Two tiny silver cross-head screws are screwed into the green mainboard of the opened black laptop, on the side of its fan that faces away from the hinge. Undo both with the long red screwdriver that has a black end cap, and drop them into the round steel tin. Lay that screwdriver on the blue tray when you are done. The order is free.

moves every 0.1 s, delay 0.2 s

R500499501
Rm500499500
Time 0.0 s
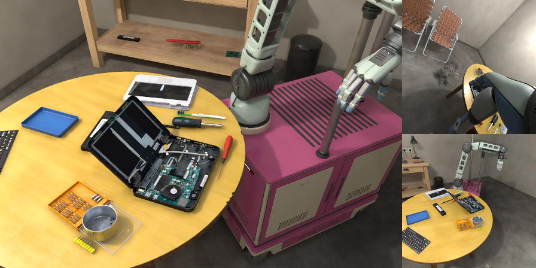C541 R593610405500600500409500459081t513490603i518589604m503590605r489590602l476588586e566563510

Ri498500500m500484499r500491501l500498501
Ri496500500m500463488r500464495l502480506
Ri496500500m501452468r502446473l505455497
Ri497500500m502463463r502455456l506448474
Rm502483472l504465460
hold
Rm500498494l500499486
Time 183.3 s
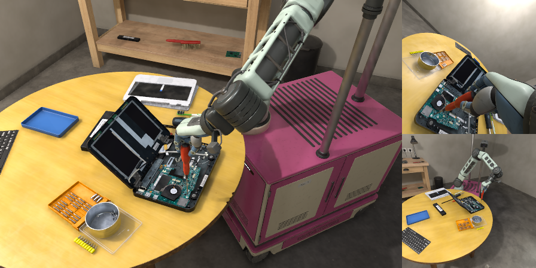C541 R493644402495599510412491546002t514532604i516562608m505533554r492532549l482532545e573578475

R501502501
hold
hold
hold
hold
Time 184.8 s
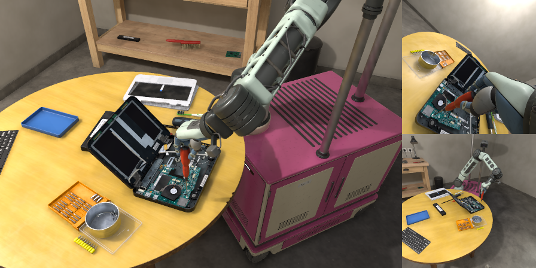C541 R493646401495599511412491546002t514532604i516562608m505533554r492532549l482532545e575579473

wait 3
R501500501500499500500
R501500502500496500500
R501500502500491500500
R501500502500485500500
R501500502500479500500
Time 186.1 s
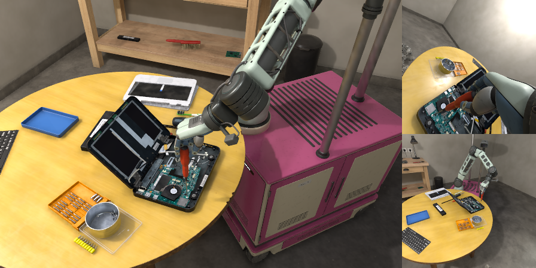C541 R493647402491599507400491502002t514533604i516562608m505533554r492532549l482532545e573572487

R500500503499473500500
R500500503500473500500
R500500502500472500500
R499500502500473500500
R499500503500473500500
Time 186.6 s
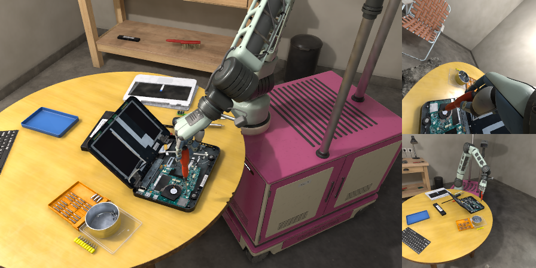C541 R493647403488599502412491454002t514533604i516562608m505533554r492532549l482532545e564565503

R499500503499473500500
R500501502499473500500
R499500502500473500500
R498500502500474499500
R499500501500474498500
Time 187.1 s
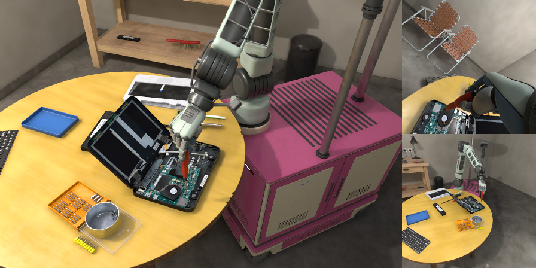C541 R492647404489599496445490417002t514533604i516562608m505533554r492532549l482532545e553562514

R499501501500473500500
R499501501500471501500
R499500500500472500500
R498500499499472499500
R498500499499473500500
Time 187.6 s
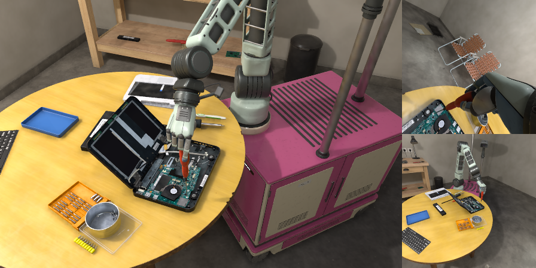C541 R491647404492599492492491401002t514533604i516562608m505533554r492532549l482532545e548562515

R498500499500472500500
R499501499500472500500
R499501499500473499500
R499500499500473499500
R499500499500473500500
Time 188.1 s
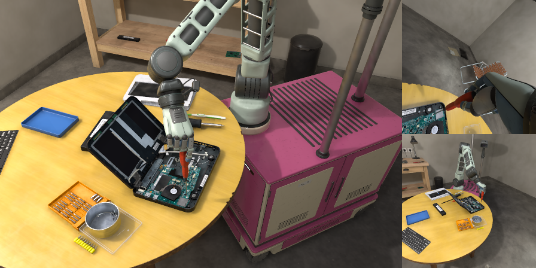C541 R490647403497599488542490410002t514533604i516562608m505533554r492532549l482532545e544564505

R499501498501473500500
R500501498501473500500
R500500498500473500500
R500501498500473500500
R500501498501474500500
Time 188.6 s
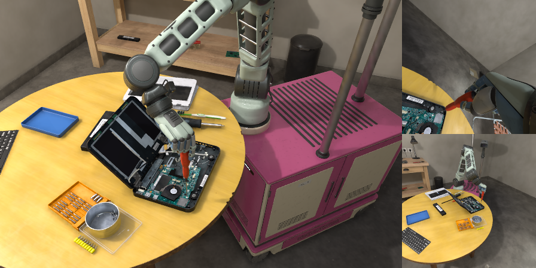C541 R490647403503599489580491440002t514533604i516562608m505533554r492532549l482532545e538569490

R500501499501477499500
R501500499500482499500
R501500499500488500500
R501501500500493500500
hold
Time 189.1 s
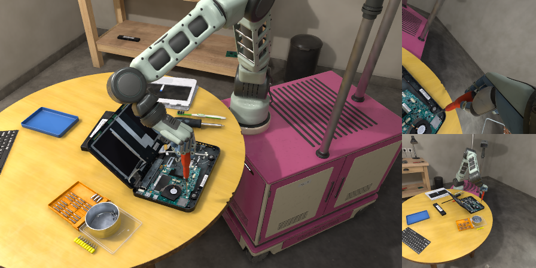C541 R490647402508599491597490477002t514533604i516562608m505533554r492532549l482532545e534576478

hold
hold
Re509504490
Re516507483
Re518509480
R500501500e518510480
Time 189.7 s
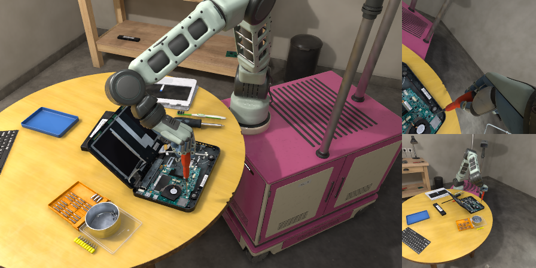C541 R490647402509599491598490481002t514533604i516562608m505533554r492532549l482532545e535577475

Re518512478
Re518513478
Re519516476
Ri500488498m499501499e518518475
Re518520474
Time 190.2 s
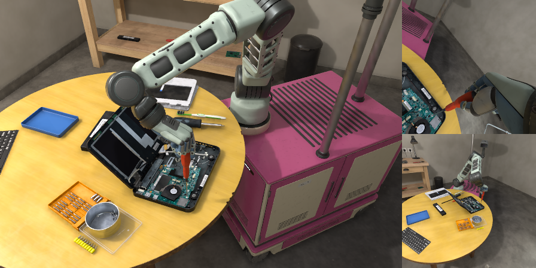C541 R490647401509599491598490481002t514533604i516562608m505533554r492532549l482532545e544583465

R501500501e514517480
R501497501m499501500e506507492
R501495501e499498503
R501492500e496493508
R501491501500502501500e496491511
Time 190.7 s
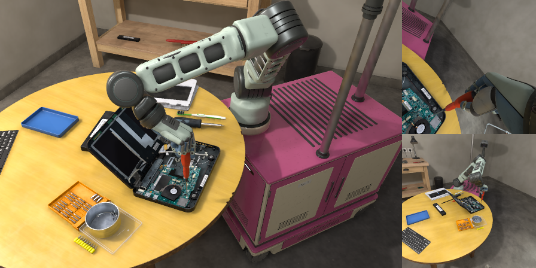C541 R490646402509599491598490481003t514533604i516562608m504535553r492532549l482532545e552590455

R501493502500509500500e497486517
R501496503500519500500e503483522
R501497504500534500500e517481526
R502498504500545500500
R503498505500548500500
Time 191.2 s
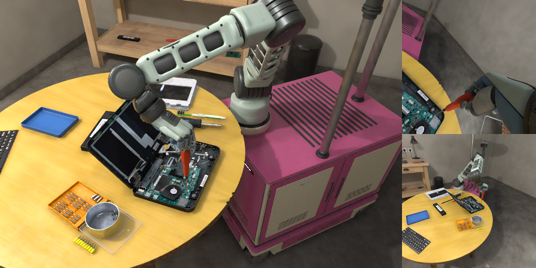C541 R490644402507599490594490467003t514533604i516562608m503535553r492532549l482532545e551584463

R503498505500548501500
R503499504500548501500e555500514
R504499502500549501500e565514499
R505499501500549501500e571527489
R505498501500549501500e571540480
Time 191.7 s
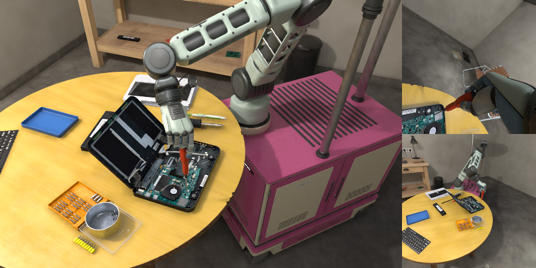C541 R490644404497599489534490407003t514533604i516562608m503535553r492532549l482532545e572577475

R505498500500549501500e569555470
R505499498500549501500e561567462
R504499497501548501500e547570461
R503499497501547501500e531574458
R502500497500548501500e517582452
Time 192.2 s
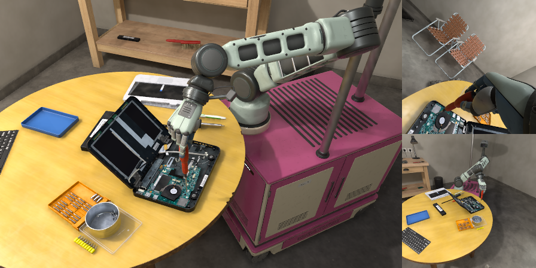C541 R492644404489599495446490416003t514533604i516562608m503535553r492532549l482532545e608601464

R502501497500548500500e503567460
R501501497501544500500e493533477
R501499498500538500500e489510487
R501499499500529500500e488507489
R500499500500521500500e489505491
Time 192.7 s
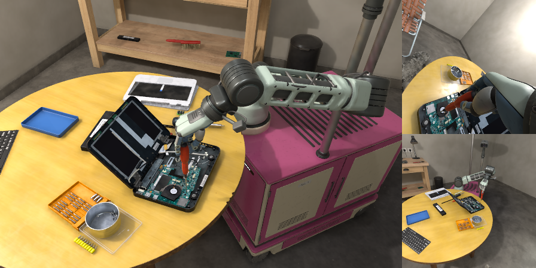C541 R493644402489599506402490486003t514533604i516562608m503535553r492532549l482532545e615633445

R500499500500512500500e493498496
R500498500500506500500e497494500
hold
hold
hold
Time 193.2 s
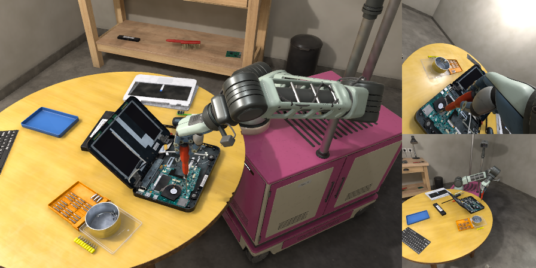C541 R493643402492599510403490520003t514533604i516562608m503535553r492532549l482532545e611634441

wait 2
Re501495503
Re501480511
Re501468518
Re499463521
Re497463522
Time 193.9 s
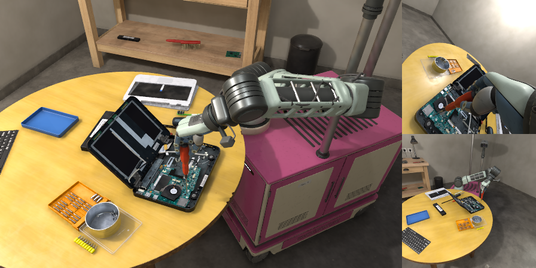C541 R493644402492599510403490520003t514533604i516562608m503535553r492532549l482532545e611630443

Re494464522
Re492465522
Re490466522
Re488469521
Re486470520
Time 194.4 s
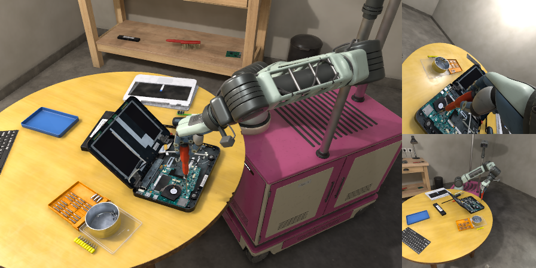C541 R493644402492599510403490520003t514533604i516562608m503535553r492532549l482532545e608610455

Re489479515
hold
R501499501
hold
hold
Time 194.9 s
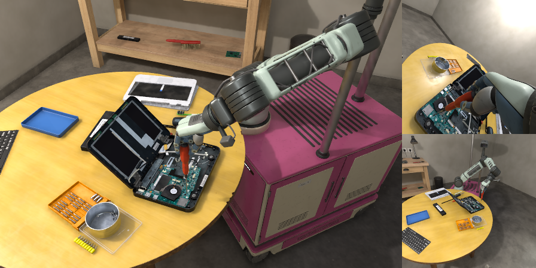C541 R493644402492599510403490520003t514533604i516562608m503535553r492532549l482532545e603598463

R500500501
R500501501
R500502501
R500503501
R500503501
R500502501
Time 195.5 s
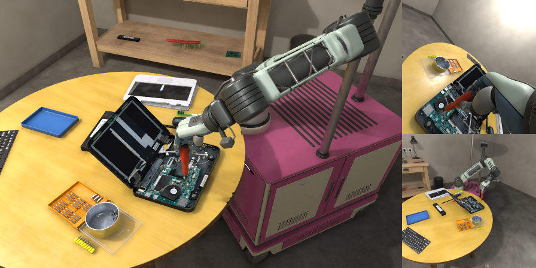C541 R493645402492599510403490520003t514533604i516562608m503535553r492532549l482532545e603598463

hold
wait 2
R501499500
hold
R501499500
R500500500
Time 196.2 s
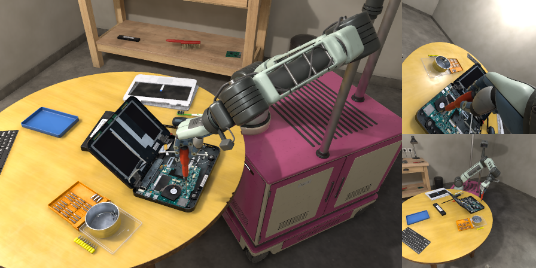C541 R493646402492599510403490520003t514533604i516562608m503535553r492532549l482532545e603599462

hold
hold
R501500501
hold
hold
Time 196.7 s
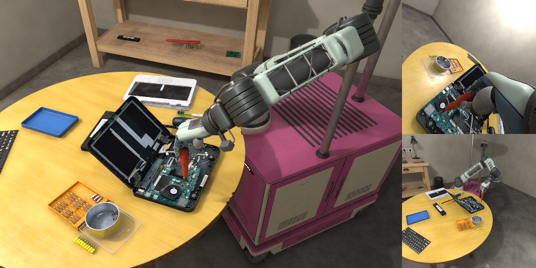C541 R493646401492599510403490520003t514533604i516562608m503535553r492532549l482532545e603599462

hold
hold
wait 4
R500498501
R500497501
hold
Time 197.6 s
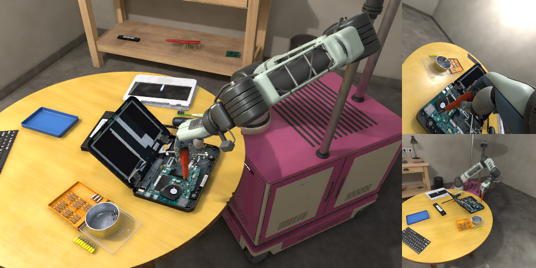C541 R493646401492599510403490520003t514533604i516562608m503535553r492532549l482532545e603599462

R500497502
hold
hold
R501500501
hold
R500500501
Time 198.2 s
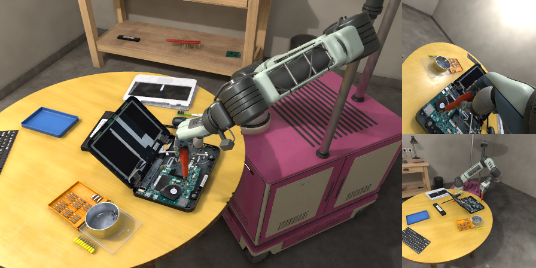C541 R493646401492599510403490520003t514533604i516562608m503535553r492532549l482532545e603599462

R500500501
hold
hold
hold
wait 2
R500500501
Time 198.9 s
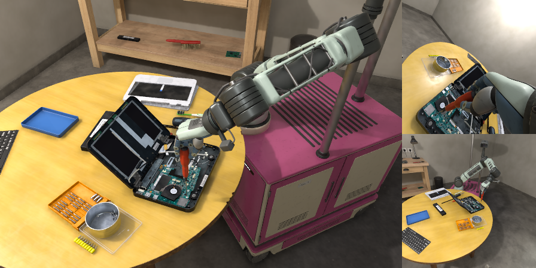C541 R493646401492599510403490520003t514533604i516562608m503535553r492532549l482532545e603599462

hold
R501500501500498500500
R501500501500495500500
R501500502500490500500
R501500502499483500500
R501500503499477500500
R500500503500477500500e487469534
R500500503500486500500e481471529
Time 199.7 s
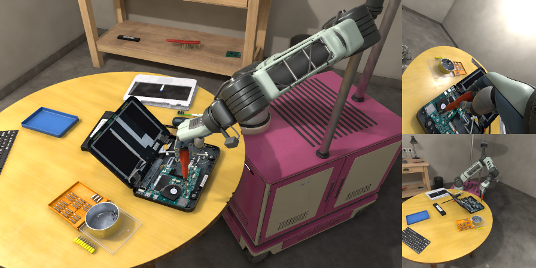C541 R493646402490599508401490505003t514533604i516562608m503535553r492532549l482532545e603594468

Re478476521
R501500501500493500500e477477522
R500500502500482500500
R500500503500473500500
R500500504499469500500
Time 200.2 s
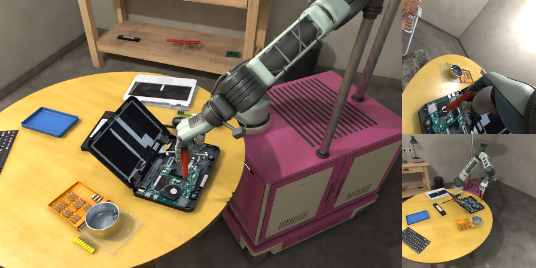C541 R493647402489599506402490482003t514533604i516562608m503535553r492532549l482532545e593580482

R500500504499470499500
R499500503500469499500
R499500502500470500500
R499500503500470500500m502498501
R505500500500469500500
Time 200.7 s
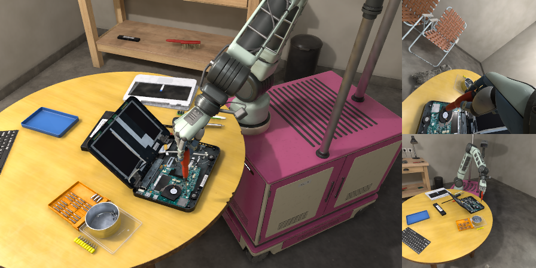C541 R493647403488599499427490433003t514533604i516562608m503535553r492532549l482532545e571565504

R507500499499470498500m502497500
R497499503499472497500m501499500
R491500505500469500500m500500499
R493500504499466502500m499501500
R497501501499466501500
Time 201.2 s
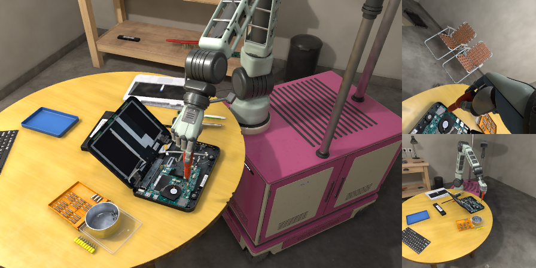C541 R493647403491599493471491405002t514533604i516562608m505532554r492532549l482532545e550562515

R498501499500468500500
R498499499500469499500
R498500499500469499500e488508472
R498501499500470500500
R498501499500470500500
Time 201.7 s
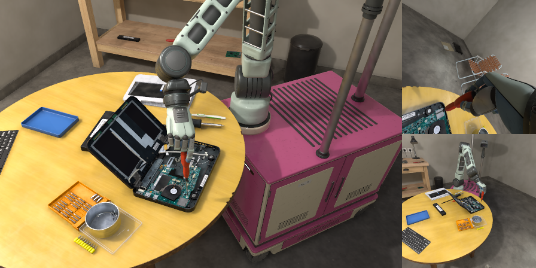C541 R491647404496599488530490405002t514533604i516562608m505533554r492532549l482532545e546564506

R499501499500470500500
R499501499500469500500
R500501499500471500500m500501500
R500501499501475500500
R500501499501481500500m500501499
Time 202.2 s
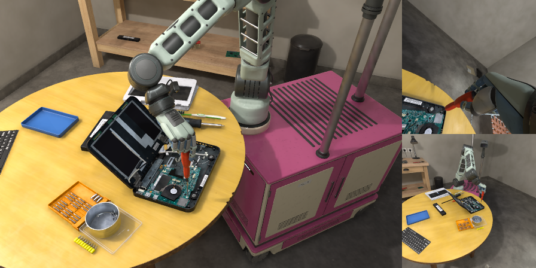C541 R490647403503599487576490436002t514533604i516562608m505533554r492532549l482532545e539569490

R500501499501488500500
R500501500500494500500
Rm500499500
hold
R501501500m500499501
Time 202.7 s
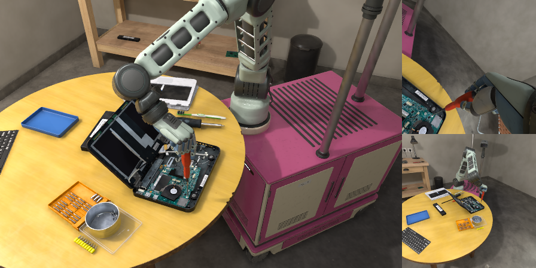C541 R490647402507599488592489463003t514533604i516562608m505535553r492532549l482532545e535574482

Rm500499501
R501499500
R501496501
R501493501e506501497
R501490501m500501500e507501496
R501490500501505500500e510499499
R501491502501512500500e513496505
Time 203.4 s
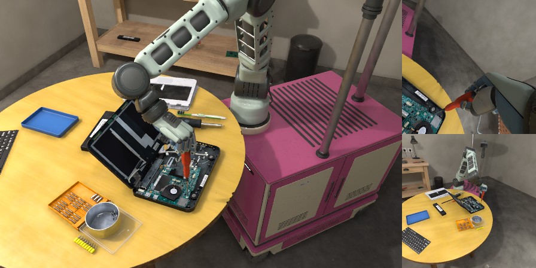C541 R490646402507599489592489463002t514533604i516562608m505533554r492532549l482532545e536574481

R502489503500525500500e519488520
R503486504500540501500e523480540
R503485504500547501500e523477553
R503486504500548500500e519480558
R503488503499545500500e512484555
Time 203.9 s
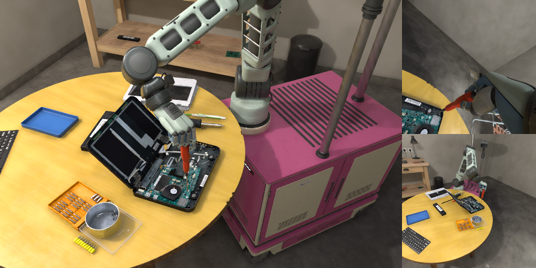C541 R490641403502599488572490432003t514533604i516562608m505534554r492532549l482532545e545569490

R504491502499541501500
R504493501500537501500
R503495500500531501500
R503496500500526501500
R503497500500524500500
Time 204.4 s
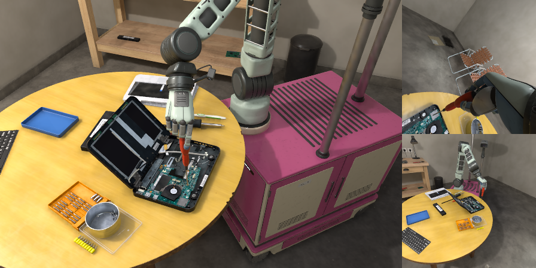C541 R491636404493599490501491400003t514533604i516562608m505534554r492532549l482532545e550562515

R503497499499524500500
R502499499499524500500
R502500499500525500500
R502501499500526500500e524502483
R502501498500528501500e539505473
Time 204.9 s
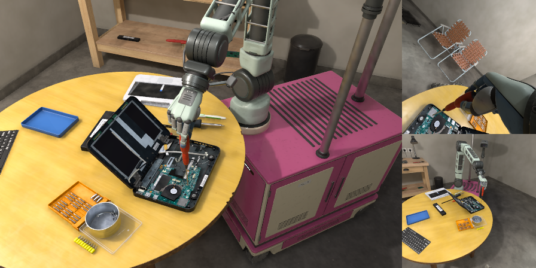C541 R492635404489599494457490410003t514533604i516562608m505534554r492532549l482532545e551561521

R502502498500535501500
R501505498500541500500
R503508497500546500500
R502511496500548500500e556544426
R501512496501546500500e536545431
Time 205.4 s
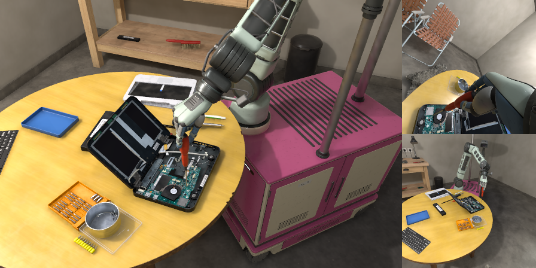C541 R493637403487599501414490451003t514533604i516562608m505534554r492532549l482532545e575566503

R500512497501542500500e520542438
R500509498500532500500
R500507499500523500500
R499503500500514500500
R500501501500508500500
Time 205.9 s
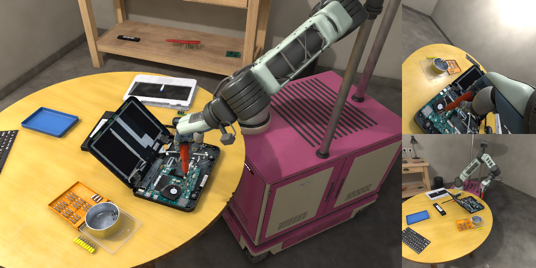C541 R493642401492599510404489526003t514533604i516562608m505534554r492532549l482532545e594588470

hold
R500499501
hold
hold
hold
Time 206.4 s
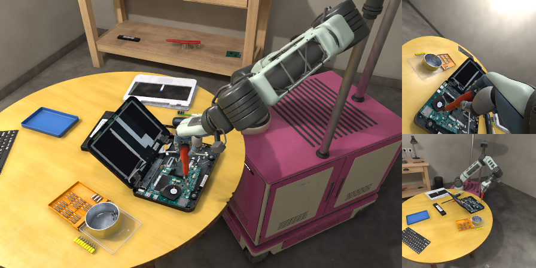C541 R493644401493599511409489539003t514533604i516562608m505534554r492532549l482532545e594592464

R501498501500497500500
R501498501500493500500
R501498502500488500500
R501498503500483500500
R501498502500485500500
R501498502500491500500
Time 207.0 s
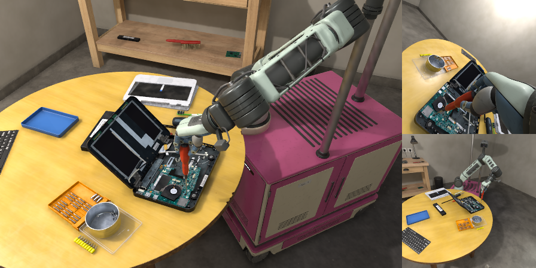C541 R493644401492599510405489530003t514533604i516562608m505534554r492532549l482532545e594590467

R501499501500496500500
R500499501
hold
hold
hold
